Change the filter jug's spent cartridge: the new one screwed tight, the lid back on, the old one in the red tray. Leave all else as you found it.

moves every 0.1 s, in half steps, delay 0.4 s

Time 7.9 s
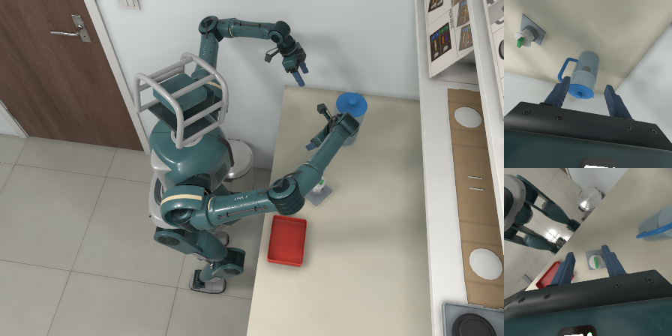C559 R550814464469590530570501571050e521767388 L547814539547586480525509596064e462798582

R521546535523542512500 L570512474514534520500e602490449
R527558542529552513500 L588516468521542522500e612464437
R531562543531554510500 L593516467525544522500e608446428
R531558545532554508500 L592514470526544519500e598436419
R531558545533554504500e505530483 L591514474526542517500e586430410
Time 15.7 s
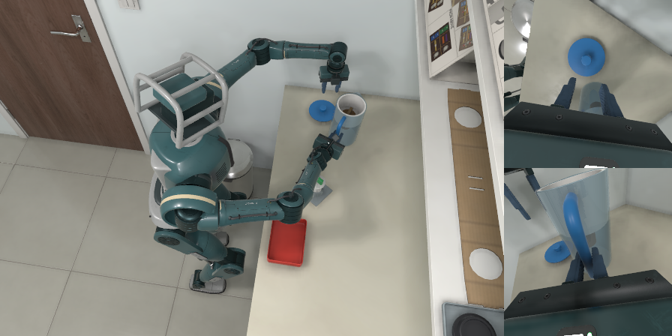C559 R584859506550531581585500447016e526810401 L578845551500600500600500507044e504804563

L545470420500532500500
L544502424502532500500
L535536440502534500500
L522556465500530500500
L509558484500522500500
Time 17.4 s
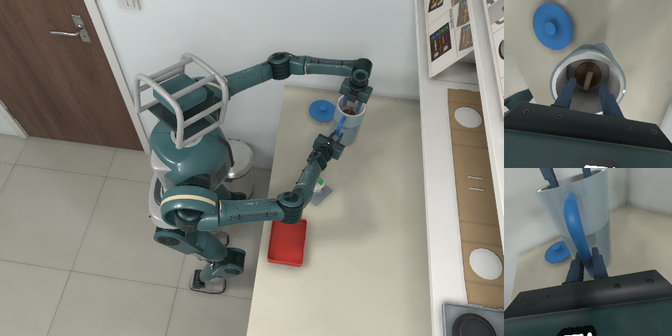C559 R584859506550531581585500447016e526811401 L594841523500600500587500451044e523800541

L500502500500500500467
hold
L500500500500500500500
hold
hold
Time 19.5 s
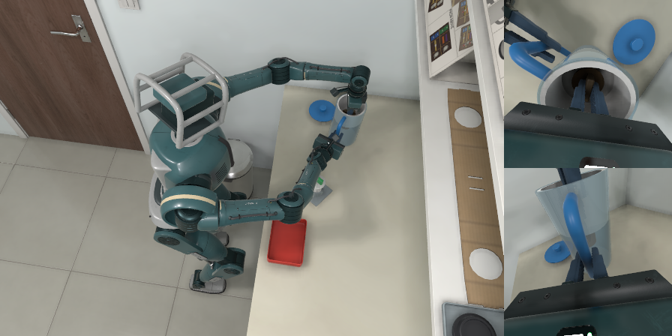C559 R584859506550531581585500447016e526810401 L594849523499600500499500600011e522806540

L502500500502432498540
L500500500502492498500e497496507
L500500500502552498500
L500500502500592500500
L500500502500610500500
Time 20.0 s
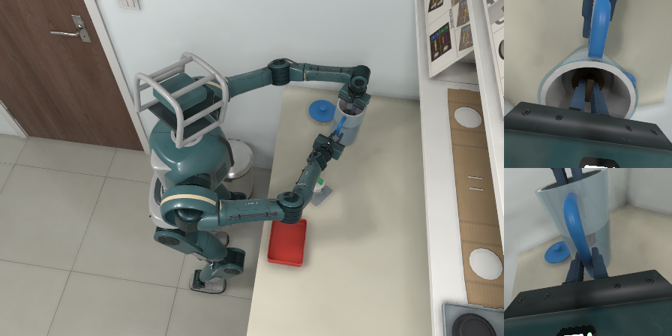C559 R584859506550531581585500447016e526811400 L594848523499600500420499559011e523807540

L500500500500616500500
L500500500502618500500
L500500500502618500500e499492504
L500500500500618502500
L500500500500618502500
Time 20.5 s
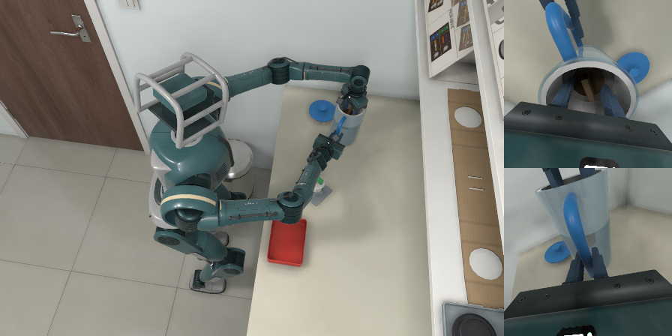C559 R584859506550531581585500447016e526810401 L594848524500600500464500593051e522806540

L500502500500618500500
L500500500500618500500
L498500500502616500500e501490504
L500500500502616500500
L500500502500614500460
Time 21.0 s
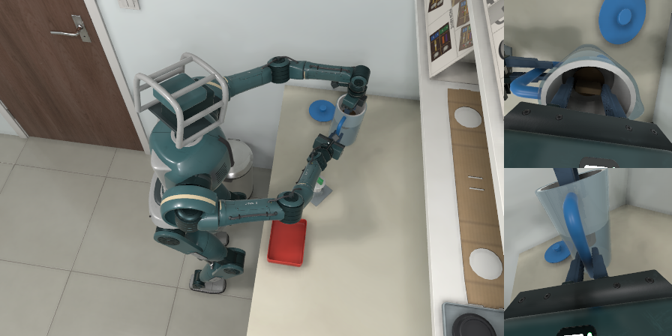C559 R584859506550531581585500447016e526810401 L594848523500600500566500575051e522805541

L500500500500596502460
L500500500500566500460
L500500500500506500460
L500500500500448500500
L500500498500408500500e502498500
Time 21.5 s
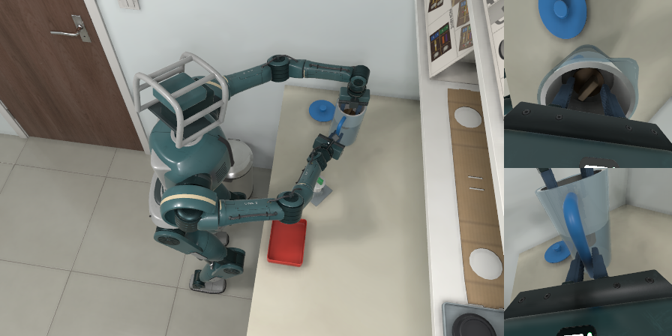C559 R584859506550531581585500447016e526811401 L594848524500600500598500479044e522804541

L500500500500388498500
L500500500500382498500
L502500500500382500500
L502500500500384500500
L500500500500382498500e500500502
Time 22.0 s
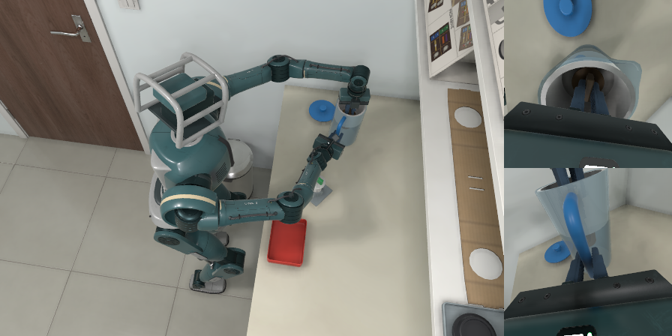C559 R584859506550531581585500447016e526810401 L594848523500600500600500508011e522804541

L500500500500382498500
L500500500500382498500
L500500500500382498500
L502500500500382498500
L502500500500382498500
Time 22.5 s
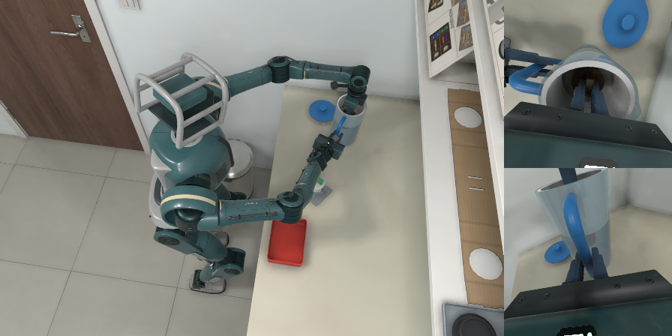C559 R584859506550531581585499447016e526810401 L594848523500600500539500592011e522805541

L502500500500386498500e496500503
L500500500500406498500
L500500500502434498540
L502500500502494498500
L502500500500552498500
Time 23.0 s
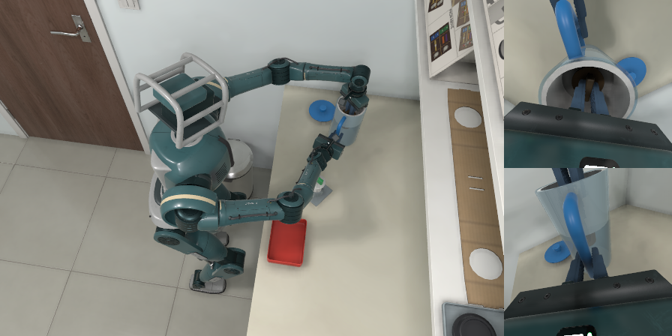C559 R584859506550531581585500447016e526810401 L594848523499600500446500584011e523807540

L500500500500592500500
L500500500502610500500
L500500500502616500500
L500500502500618502500
L500500500500618502500e500488502
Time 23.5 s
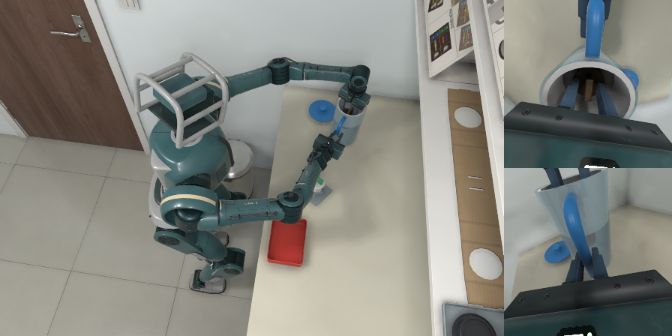C559 R584859506550531581585500447016e526810401 L594848523500600500429500571037e522806540

L500500498500618500500
L500498500500618500500
L500500502500618500500
L500500500502618500500
L500500500502618500500
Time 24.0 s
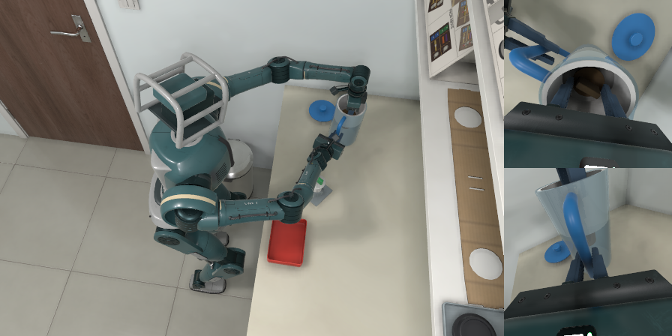C559 R584859506550531581585500447016e526810401 L594848523500600500529500596051e522805541

L500500500500616502500e498490500
L500500500500612502460
L500500500500594500460
L500502500500572500460
L500500500500540500460
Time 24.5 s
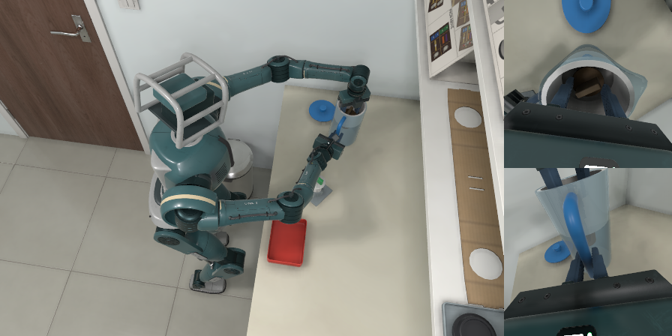C559 R584859506550531581585500447016e526810401 L594848523500600500595500530051e522804541

L500500500
hold
hold
hold
hold
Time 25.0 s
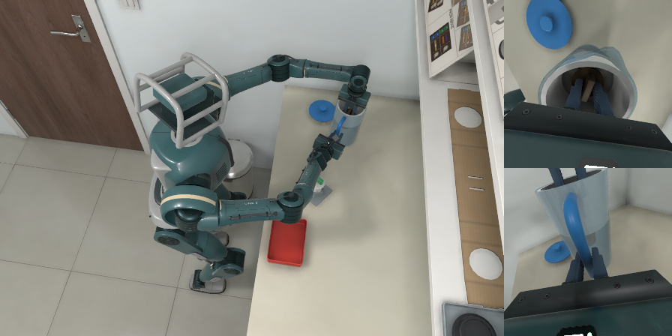C559 R584859506550531581585500447016e526810401 L594848523500600500590500456017e522803541

L500500500500466500500
L500500500500430500500
L500500500500406500500
L500500500500392498500e502500502
L500500500500384498500
L502500500500382498500
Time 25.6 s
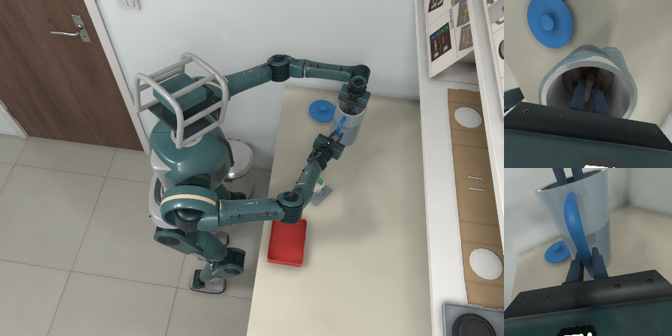C559 R584859506550531581585500447016e526810401 L594848523500600500591500458011e522803541

L502500500500382498500
L502500500500382498500e502500500
L500500500500382498500
L500500500500380498500
L502500500500380498500
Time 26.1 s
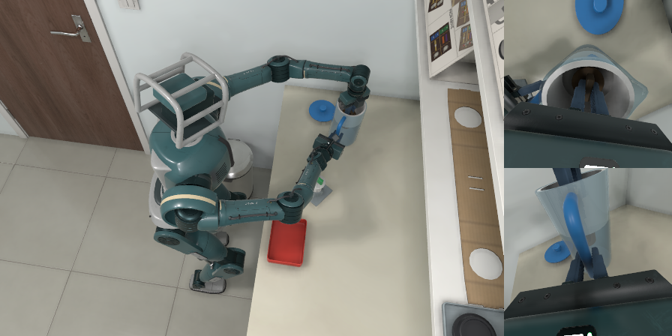C559 R584859506550531581585500447016e526811401 L594848523500600500581500558011e522804541

L502500500500382498500
L502500500500384498500e496500503
L502500500500388498500
L502500500500404498500
L500500500502434498540
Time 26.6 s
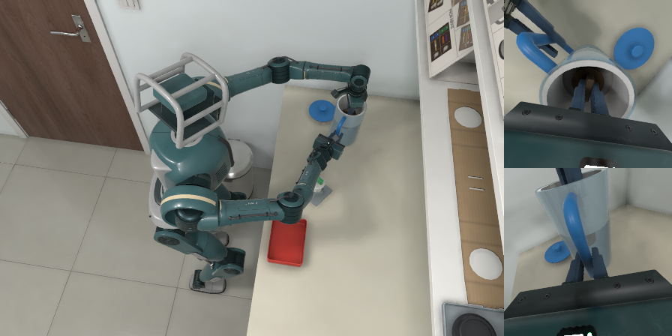C559 R584859506550531581585500447016e526811400 L594848523499600500486500599011e522805540

L500500500502494498500
L500500500500552500500
L500500500500592500500
L500500500500610500500
L500500502500616500500
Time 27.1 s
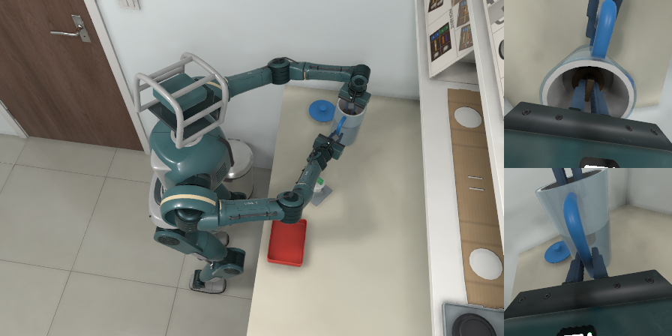C559 R584859506550531581585500447016e526810401 L594847523499600500414500551015e522806540

L502500500500616500500e498492502
L500500500502618500500
L500500500502618500500
L500500500500618502500
L500500500500618502500e500492500
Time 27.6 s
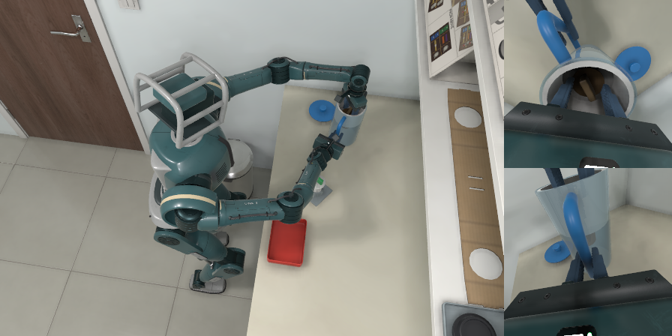C559 R584859506550531581585500447016e526810401 L594848524500600500475500597051e522806540

L500500500500618500500
L500500500500618500500
L500500500500618500500
L500500500500612500460
L500500502502594500460e500492502
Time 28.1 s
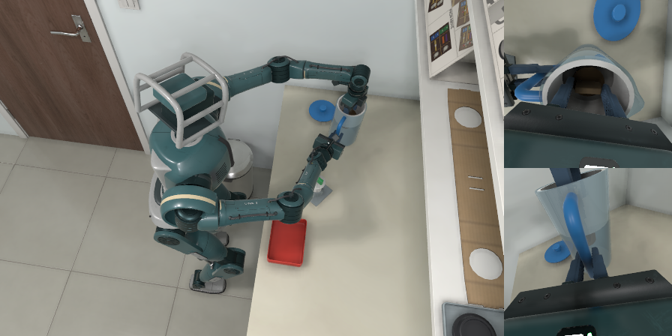C559 R584859506550531581585500448016e526810401 L594847523500600500574500567051e522804541

L500500500502566500460
L500500500500504500462
L500500500498446500500
L500500500500406500500
L500500500500388500500
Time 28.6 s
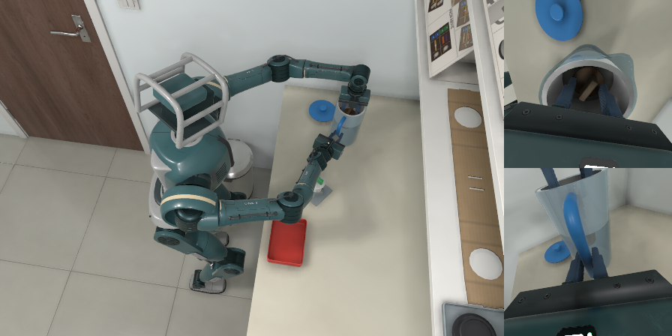C559 R584859506550531581585500448016e526810401 L594847523500600500596500472038e522803541

L500500500500382498500e499498504
L502500500500380498500
L502500500500378500500
L502500500500378498500
L500500500500380498500
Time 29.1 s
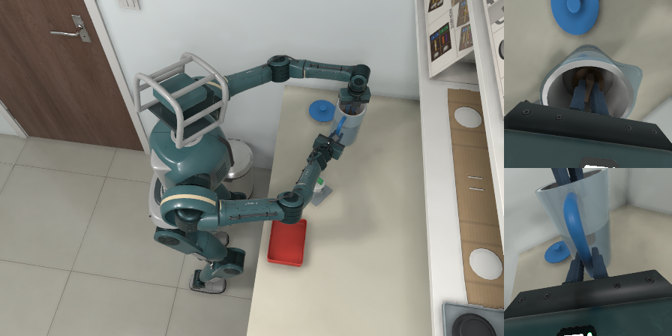C559 R584859506550531581585500447016e526810401 L594847523500600500600500510011e522804541

L502500500500380498500
L502500500500380498500e500502500
L502500500500380498500
L502500500500380498500
L502500500500384498500
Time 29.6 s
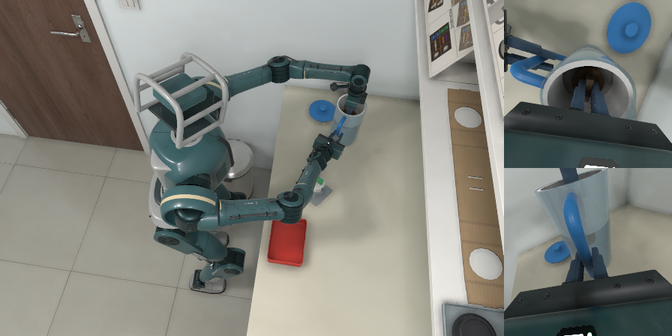C559 R584859506550531581585500447016e526810401 L594847523500600500526500597011e522805541

L502500500500402498500
L502498500500426498500e500498502
L502494500500460498500
L500490500
hold
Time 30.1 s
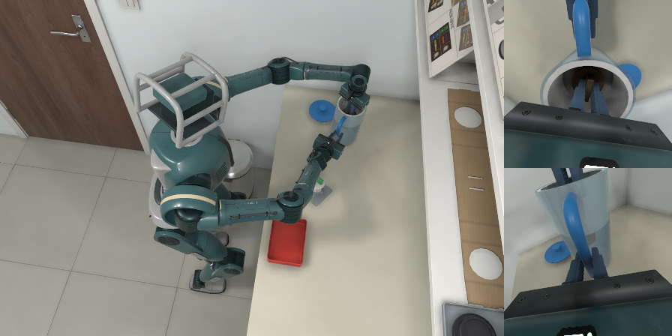C559 R584859507550531581585500447016e526810401 L594847523499600500426500567011e523806540

hold
hold
L500472500
L500442500
L502418500502500500500
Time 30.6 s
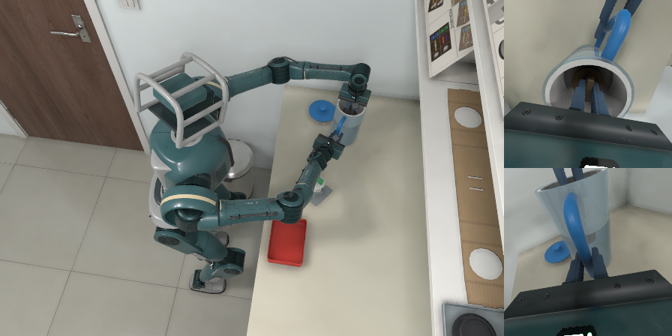C559 R584859507550531581585500447016e526810401 L594846523500600500407500538011e522806540

L500408500
L500402500
R500502500500500500510 L498402500
L490406500
R497498496502500500529 L477414496e492442502
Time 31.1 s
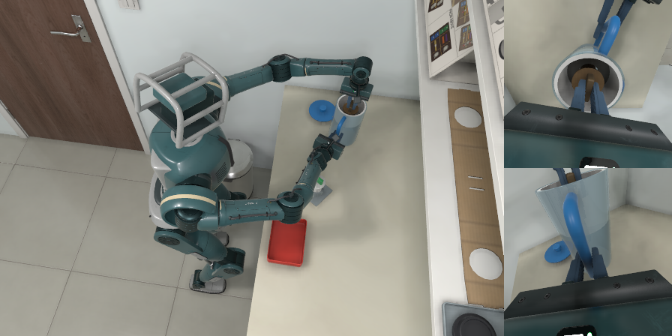C559 R584859506550531581585500448016e526810401 L594835523500600500407500538011e523801539

R485488476 L450436494e469450547
R470480453 L425460492e452468577
R459468439 L427480492e454484568
R456462433 L443488491498498502500e470490543
R470456451 L470494494e482496522
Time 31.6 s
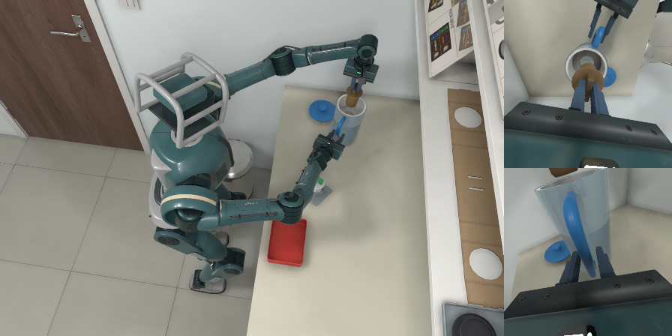C559 R584860506550531581585500448034e526811400 L592810523500600500408500538011e524786535

R485458476
R495472493
hold
L500500498
hold
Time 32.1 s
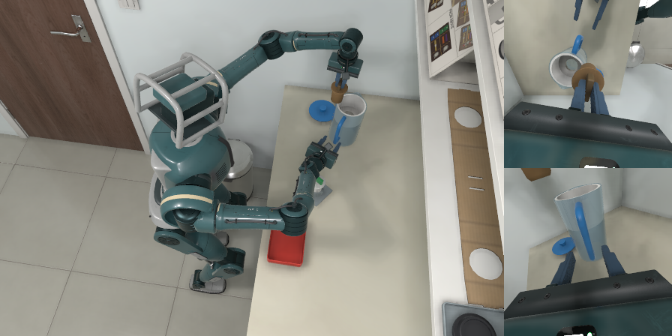C559 R575851492550530581585500447050e528797385 L577804521500600500407500537011e515781549

hold
B500500499
B499500497
B499500495
B499500493
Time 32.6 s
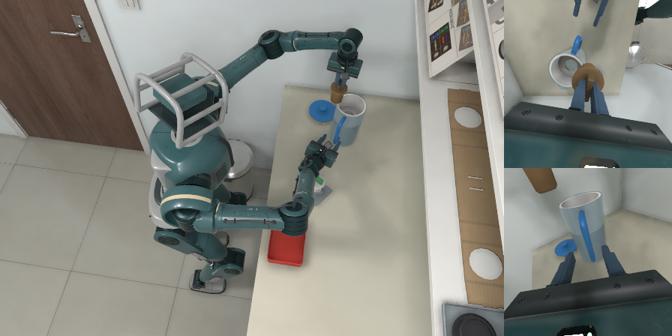C559 R574848491550531581585500447050e527793384 L577804521500600500407500537011e515781549

B500500490
B499501488
B499501487
B499500486
B499500485
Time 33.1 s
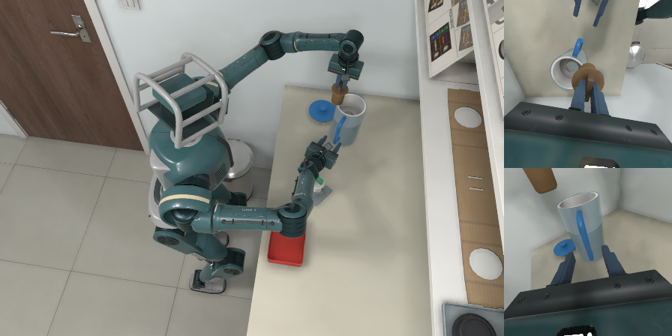C559 R574848489551531580584500446050e526793382 L577804519500600500408500538011e516781548

B499500484
B498501483
B498501483
B499501483
B499500483
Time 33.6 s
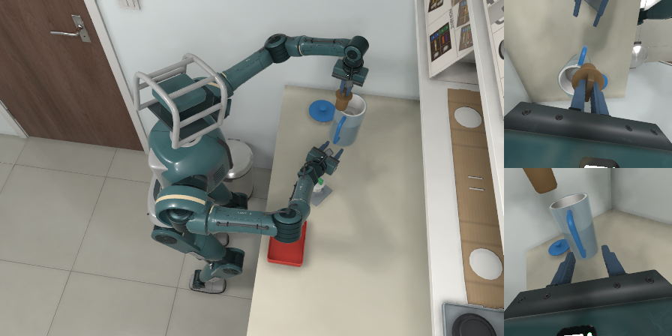C559 R576848482556530577581500442050e522793378 L581804511500600500410500544011e521781544

B499500483
B499500484
B499500485
B498501486
B499501488
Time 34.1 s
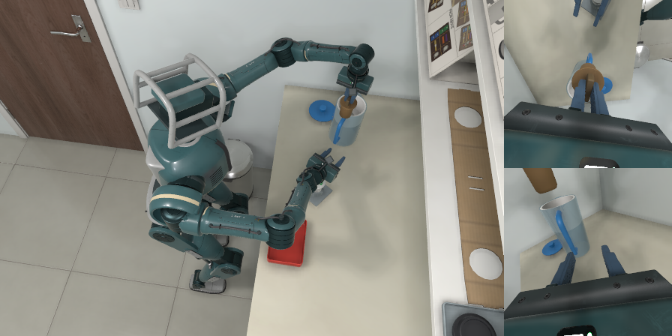C559 R577848473560531574577500437050e517793374 L584804503500600500413500549011e526781539

B499501489
B501500511
B502500525
B502500521
hold
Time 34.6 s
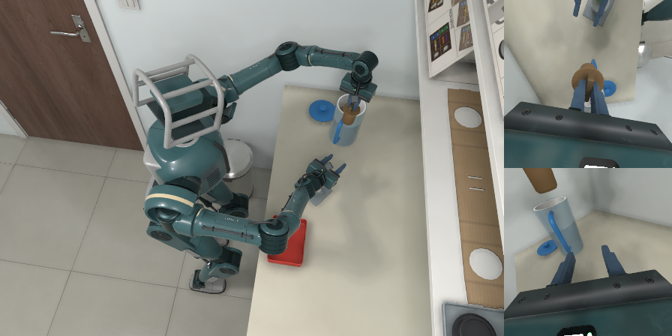C559 R577848467564530571574500433050e512793370 L585804496500600500415500553011e530781534

hold
hold
hold
hold
hold
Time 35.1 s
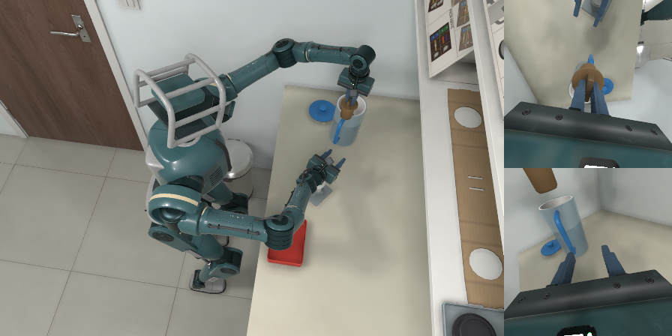C559 R577848472561531573577500436050e516793373 L584804502500600500413500550011e527781538

hold
hold
hold
hold
hold
hold
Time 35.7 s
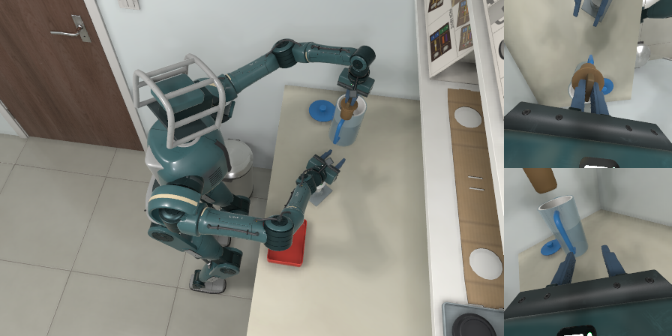C559 R577848472561531573577500436050e516793373 L584804502500600500413500550011e527781538

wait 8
B500500501
B500500504
B501500507
B501500509
B501500507
B500499500
B500494506
B501488518
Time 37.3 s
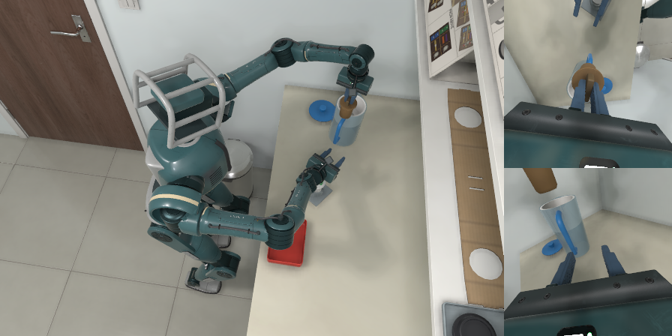C559 R577848474560531574578500437050e517793373 L584804504500600500413500549011e526781539

B502486525
B501490516
hold
hold
hold
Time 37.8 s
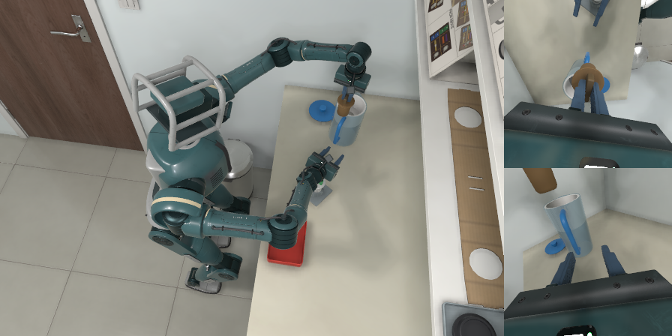C559 R576848476558531576580500439050e519793374 L582804506500600500411500546011e523781539

hold
hold
R498494468493498505500 L487510474500508500500e498498502
R495490434487498509500 L473524446500516500500e493488505
R496484407482498512500 L462534424500520500500e491478504
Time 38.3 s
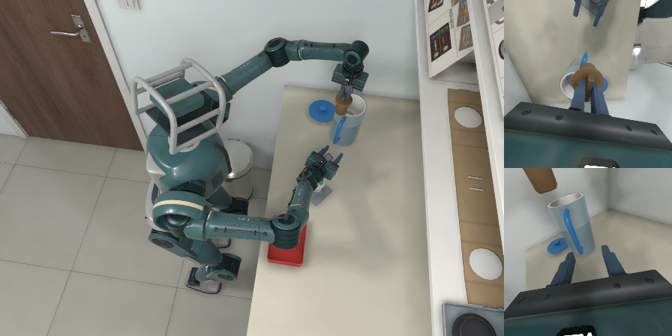C559 R575848477556531577581500442050e521793373 L580804507500600500410500543011e520781539

R494484397478496514500 L457538415500522500500e497484496
R493482393477496517500 L456540411498524502500e507498486
R493484391477496517500 L456540411498526502500
R492482389477496517500 L455540409500526500500
R492482389477496517500 L455540409500524500500
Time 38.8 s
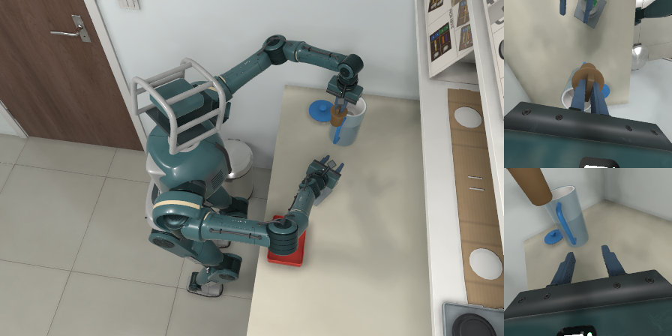C559 R574845462552542574582499443050e518784366 L574809495501600501416500554011e519779540

R492484389476496515500 L457540409498524500500
R494484389476496515500 L458540411498526502500e524508455
R494482387476496515500 L456540411500526500500e523508451
R490480386476496515500e457482460 L456540411500526500500e524508444
R478482390474496515500e457496449 L458538411500524500500
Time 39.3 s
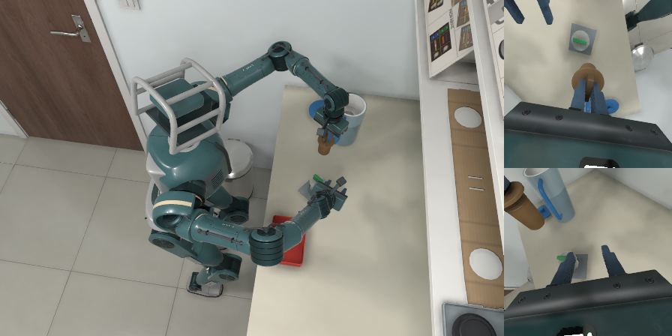C559 R572841433542564565584500446050e507766352 L563820470500600501430500572011e523780534

R468482390474496515500e455502446 L458538411500524500500
R457482394474496515500e451506447 L456540411498524500500
R449480398474496513500e446512445 L456540411498526500500
R444480401474496513500e446520445 L458538411500526500500
R444480401476496513500e447526447 L458540411500524500500
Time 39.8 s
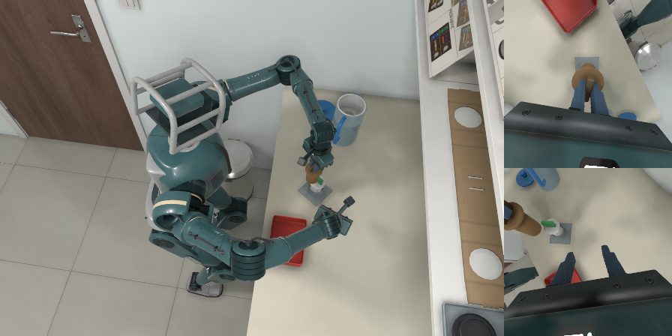C559 R568836403530581550586500449050e495760341 L551831446500600501449500586011e529783519

R443480399476496513500e449534449 L458540411500524500500e502532416
R442480401474496513500e452540454 L458538411498526500500
R441480400474496515500e457544460 L458538411498526500500
R443480399474496513500e460544465 L459538414500524500500
R443478399474496513500e460536471 L466532429500520500500
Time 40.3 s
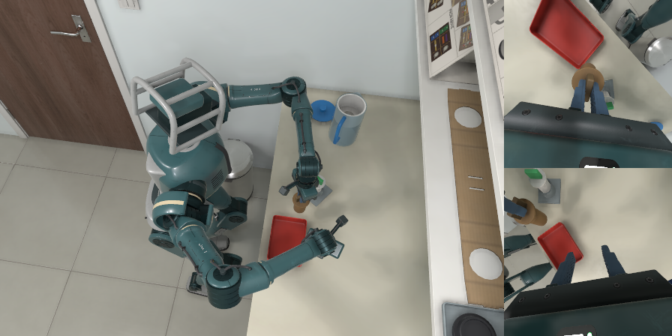C559 R554830376517593532588500452050e480764326 L540842422500600501470499595011e533787498

R444478403474496513500 L476522450498514498500
R453480420478498511500 L487510474
R466486442483498507500 L496502491500502500500
R481494467
L500500500
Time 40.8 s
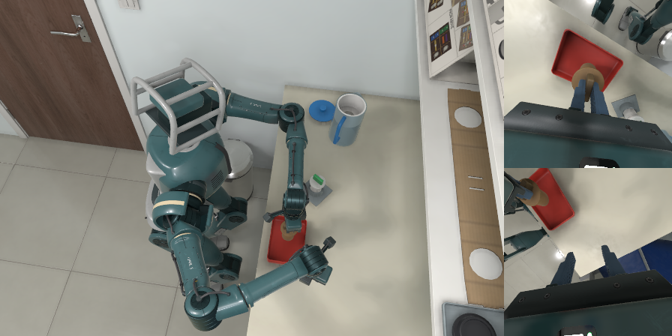C559 R539825349505599510589500455050e468775315 L530852400500600500491499600011e530794476

hold
hold
hold
hold
L504518507
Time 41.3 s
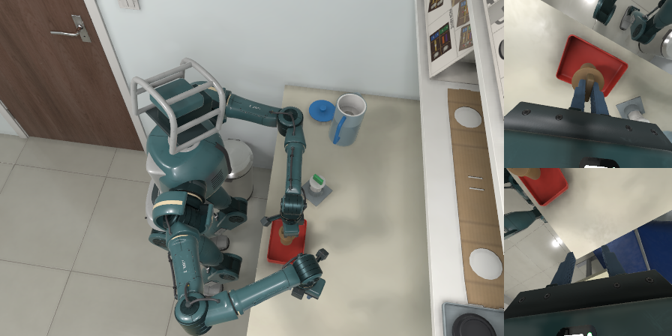C559 R532822338500600501590500456050e462777312 L529853398500600500493500600011e529795473

L507536515
L507546515
L504546509
L501538504
L500528502
L500516502
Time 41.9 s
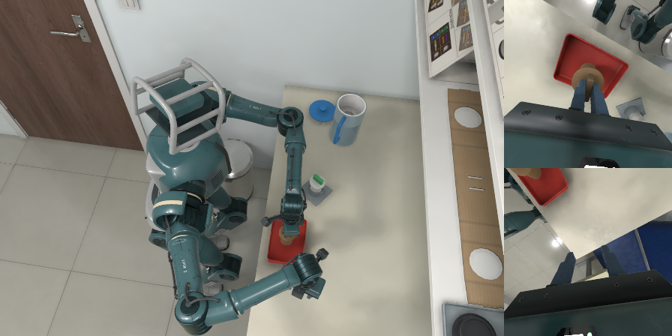C559 R532822338500600500590500456050e462777313 L529857399500600500493500600011e530797474

hold
L502506500
hold
hold
L500506500500500500512
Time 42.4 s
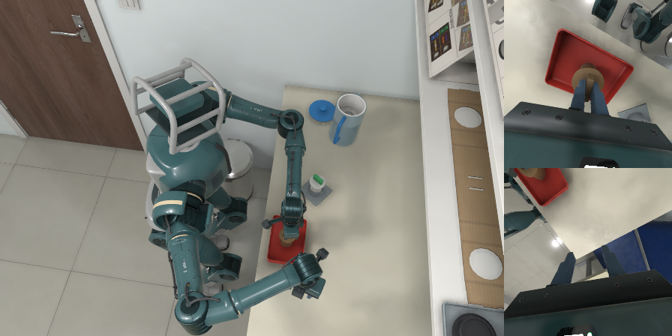C559 R532822338500600500590500456050e462777313 L530865401500600500493500600011e530802475

hold
hold
hold
R500498500 L500482500500500500513
L502452502
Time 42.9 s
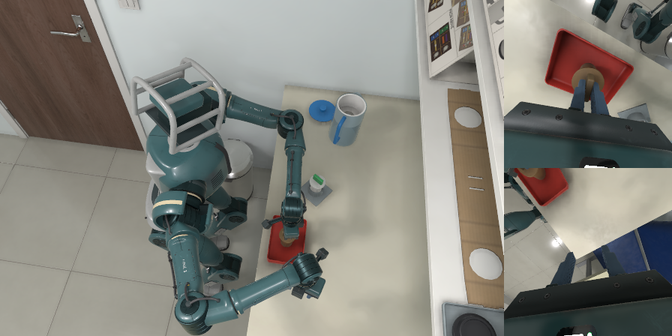C559 R532822338500600500590500456050e462777313 L530866401500600500493500600016e530802475

Re500500500 L509436515500508500512e505460517
L522442538500518500500
L537460564500530500500
L547482582500538500500
L553494591500544500500
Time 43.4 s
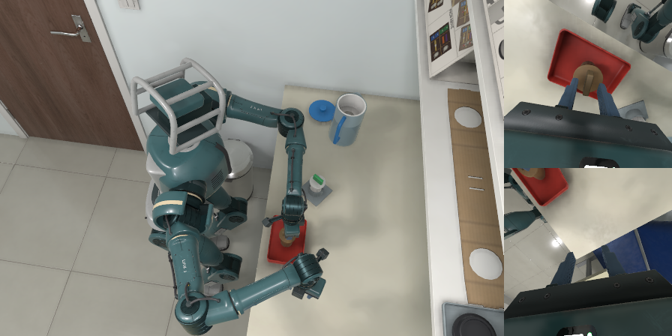C559 R533822338500600500590500456050e462777313 L530860401500600500494500600040e530800475

L554498595500544500500
L553500593500544502500e501498586
L553500593502546502500e496494580
L553498593502546500500
L553498593500544500500
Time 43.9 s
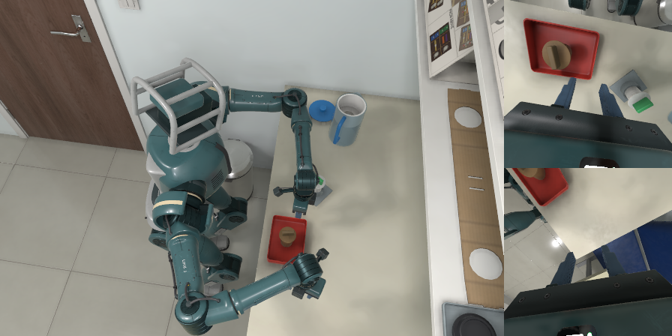C559 R533822338500600500590500456050e462777313 L541852421500600499526500597044e533795493

L547500582500538500500
L537500562500530500500
L524500538502520500500
L511500516
L503500504500502500500
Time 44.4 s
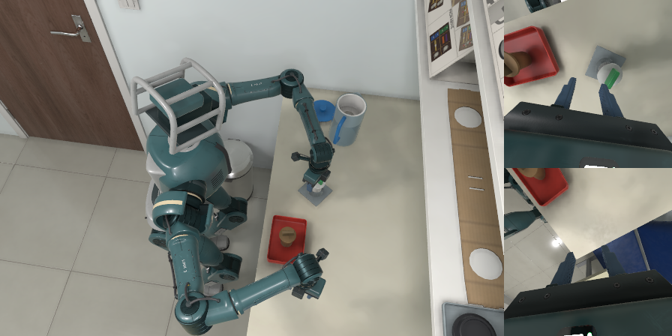C559 R533822338500600500590500456050e462777313 L555852446500600500562501579044e532795515

L500500500
hold
hold
L504530509500502500500
L507558517
